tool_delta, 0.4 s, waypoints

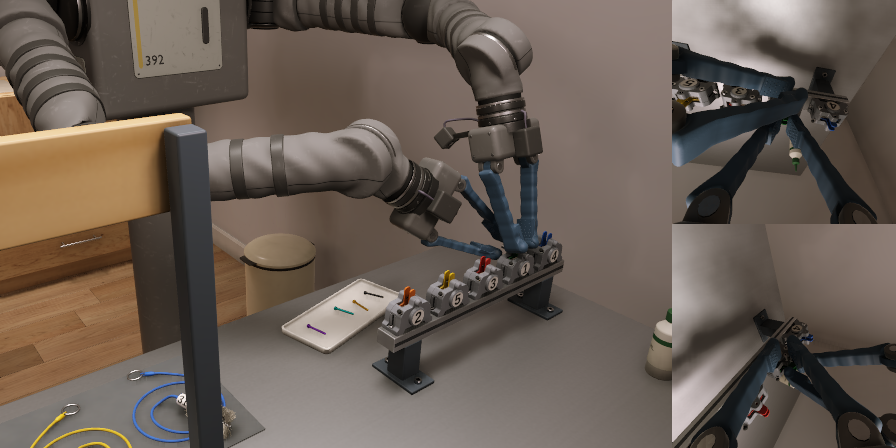R 235 364 797, 79 56 26, 46 -82 34, 10. L 263 348 767, 21 94 -26, 78 0 63, 8. Camera 477, 1 39 92, 100 -3 0

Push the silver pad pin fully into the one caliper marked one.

R506490498503500510500 L500500500500500500499
